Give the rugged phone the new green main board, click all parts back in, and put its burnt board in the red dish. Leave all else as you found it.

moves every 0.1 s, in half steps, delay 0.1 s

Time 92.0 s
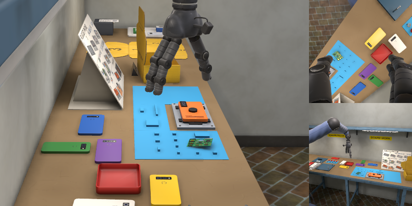C519 R524593560500600500425500433152t500408677i515590678m485590678e629475573

R499498496
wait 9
R500492498
R500478498e496486501
R502462498e496468501
R501448496e498458500
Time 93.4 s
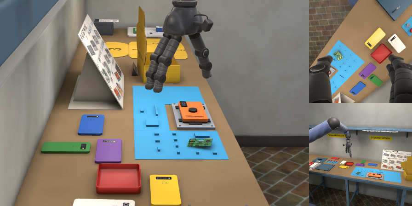C519 R524589560500600500425500433152t500408677i515590678m485590678e629471573

R501446496e498460500
R499448496e496460501
R500452498e496460501
R500456498e494462501
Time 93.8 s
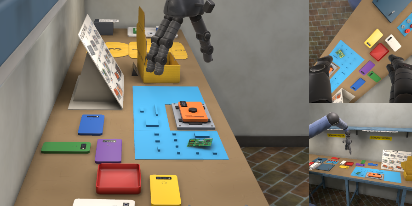C519 R524578560500600500425500433152t500408677i515590678m485590678e630461573

R499462496e494466503
R499478496e492480503
hold
hold
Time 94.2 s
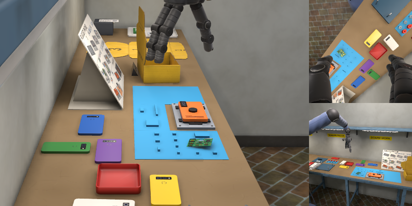C519 R524574560500600500425500433152t500408677i515590678m485590678e629456573

hold
hold
hold
B500498502
B501493505
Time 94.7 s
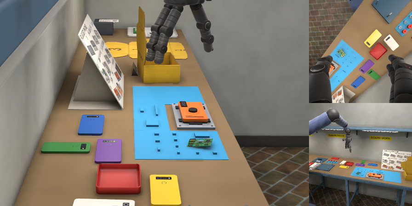C519 R524573560500600500425500433152t500408677i515590678m485590678e629456573

B503487510
B504480515
B505474520
B507469525
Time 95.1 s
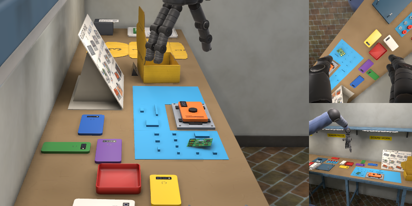C519 R523574561500600500428500431152t500408677i515590678m485590678e627456578

B508463529
B509457533
B510454536
B512450539
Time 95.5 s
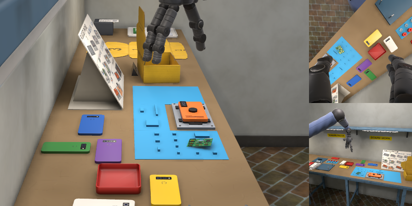C519 R520573561500600500434500425152t500408677i515590678m485590678e622456589

B513446541
B513444543
B513442545
B514440547
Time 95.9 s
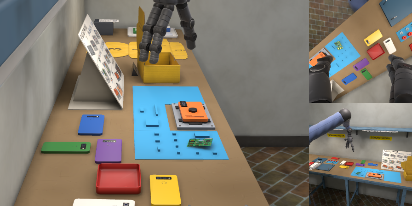C519 R516574563500600500444500417152t500408677i515590678m485590678e613456603

B514439547
B514440547
B514441546
B513442545
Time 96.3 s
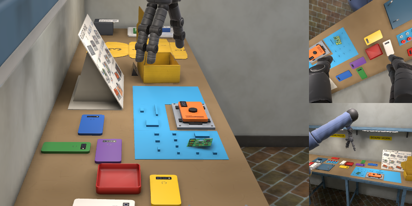C519 R511573563500600500456500410152t500408677i515590678m485590678e602456616

B512445543
B512448541
B511452538
B510455534
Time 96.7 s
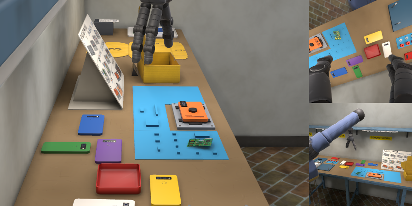C519 R507573563500600500468500405152t500408677i515590678m485590678e590456626

B509460530
B508465527
B506472523
B505477518
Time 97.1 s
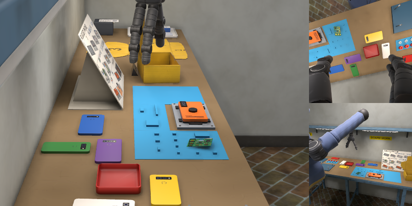C519 R503574563500600500476500403152t500408677i515590678m485590678e582456632

B503483513
B502489508
hold
hold
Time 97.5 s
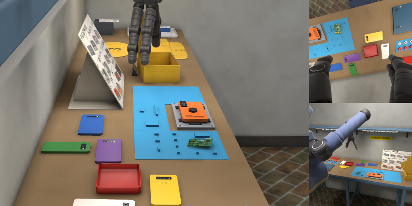C519 R502573562500600500479500402152t500408677i515590678m485590678e579456634

hold
R505498505t500505500i500495500m500495500
R508498517t500512500i500488500m500488500
R517498532
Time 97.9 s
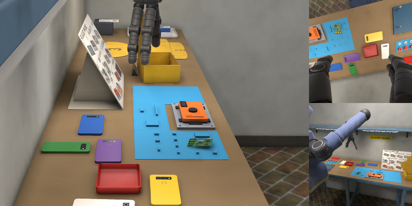C519 R503573563500600500479500402152t500411677i515587679m485587679e580456636

R522496543500498500500t500510499i500490499m500490499
R530496558500496500500t500507499i500489499m500489499
R536496572500496500500t500506500i500489500m500489500e537496561
R540498581500496500500t500506500i500488500m500488500e541494565
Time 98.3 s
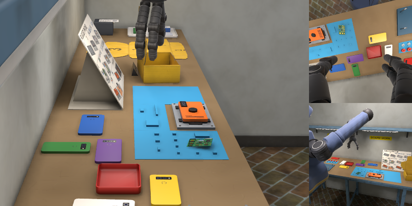C519 R508574574500600500481500402125t500424676i515572678m485572678e587455648

R539496579500496500500t500507500i500487500m500487500
R539498579500496498500t500508500i500488500m500488500
R537496580502496498500t500508500i500488500m500488500
R537496580502496500500t500508500i500488500m500488500e549500558
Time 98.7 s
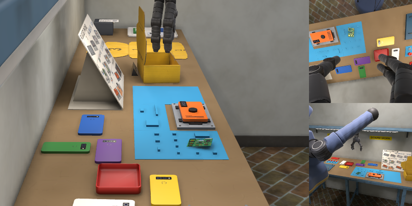C519 R516574592500600499484499401102t500433677i515557678m485557678e597455662

R539496579502496500500t500509500i500488496m500488496e550498558
R541498579500496500500t500509500i500488490m500488490e550502556
R539496579500496500500t500510500i500487483m500487483
R540498581502496500500t500510500i500489486m500489486
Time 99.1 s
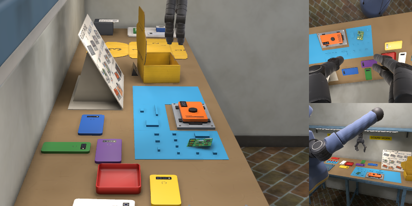C519 R524573609499600500487500401075t500443677i515541671m485541671e609454675

R540496581502496498500t500511494i500489492m500489492
R537496580502496498500t500512489i500497498m500497498e553508549
R537498580500496500500t500512484i500495499m500495499e557506547
R539496577500496500500t500512487i500496500m500496500
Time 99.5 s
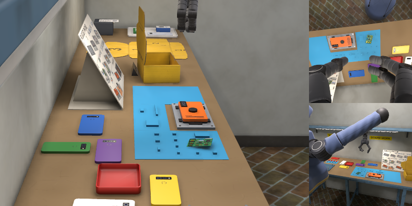C519 R532573627500600500490500400050t500458669i515530660m485530660e622456686

R539496579502496500500t500510493
R540498581502496500500t500507497i500498500m500498500
R537502578502496500500t500497503i500498499m500498499e554514539
R534520570502496500500t500504499i500491496m500491496e545520536
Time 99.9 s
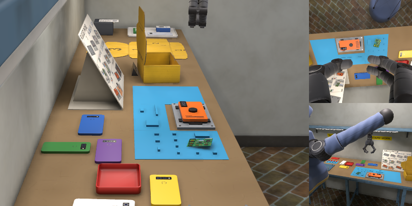C519 R540574644500600500493500400034t500470659i515527660m485527660e635458696

R530542556502496500500t500503499i500500499m500500499e528532530
R522566539502496500500t500504498i500502501m500502501e512542527
R514578524502496500500e497544519
R508586515500496500500e488548516
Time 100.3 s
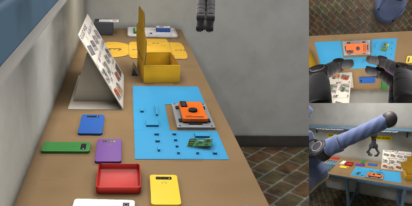C519 R546585656500600500496500400031t500472658i515525659m485525659e639465701

R507586509500496500500e486546512
R507588507500496500500e483546510
R506586503500496502500e481546509
R505586503500496502500e481546509
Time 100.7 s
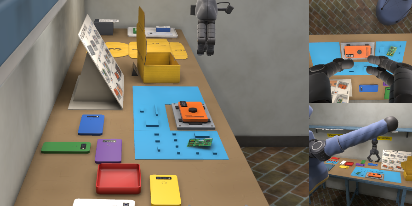C519 R547604658501600500499500400032t500472658i515526660m485526660e635474703

R505586503500496502500e478548505
R502586502500496502500e476550503
R502584500500496502500e476554503
R502574498500496502500e486570512
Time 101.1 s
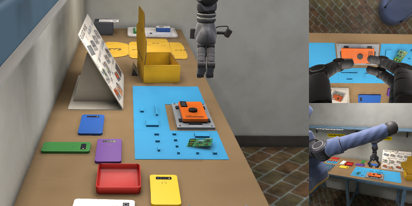C519 R547623659501600500502500400032t500472658i515526660m485526660e630483703

R504560497e499578518
R504542499e502566516
R502530500e504548512
R502516498e501538508
